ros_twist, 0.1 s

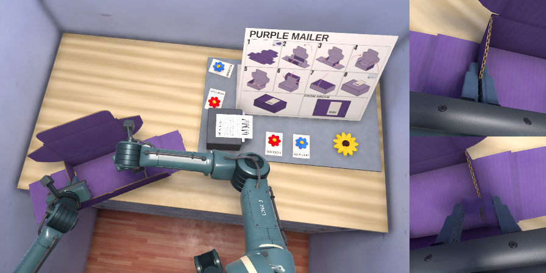R 496 -73 78, 23 0 -97, -3 -100 -1, 44. L 526 145 26, 64 -3 -76, -5 -100 -1, 3. Base. Camera 193 -166 1026, 29 -12 -95, -40 -91 -1

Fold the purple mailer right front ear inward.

right_twist: {linear: {x: -0.183, y: 0.013, z: 0.054}, angular: {x: 0.03, y: -0.01, z: 0.85}}
right_gripper: {position: 0.052}
left_twist: {linear: {x: 0.000, y: 0.000, z: 0.000}, angular: {x: 0.00, y: 0.00, z: 0.00}}
left_gripper: {position: 0.001}
cmd_vel: {linear: {x: 0.000, y: 0.000}, angular: {z: 0.00}}
